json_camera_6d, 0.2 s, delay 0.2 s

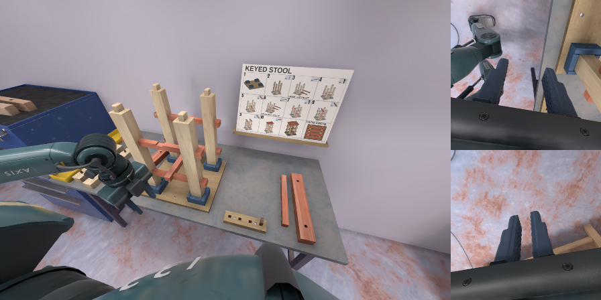R 458 234 160, 1 76 65, 48 -57 67, 14. L -241 157 451, 12 74 66, 41 -64 65, 44. Base. Head 15 41. Camera 632, 0 -76 -65
{"right": {"position": [0.458, 0.234, 0.160], "rotation": [-0.879, -0.306, 0.366, 0.477, -0.573, 0.667], "gripper": 0.014}, "left": {"position": [-0.241, 0.157, 0.451], "rotation": [-0.905, -0.195, 0.377, 0.409, -0.643, 0.648], "gripper": 0.044}, "base": [0.000, 0.000, 0.000], "head": [0.260, 0.708]}

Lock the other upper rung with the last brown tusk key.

{"right": {"position": [0.458, 0.234, 0.159], "rotation": [-0.879, -0.306, 0.366, 0.477, -0.573, 0.667], "gripper": 0.014}, "left": {"position": [-0.137, 0.178, 0.463], "rotation": [-0.900, -0.061, 0.431, 0.364, -0.647, 0.670], "gripper": 0.044}, "base": [0.000, 0.000, 0.000], "head": [0.259, 0.708]}
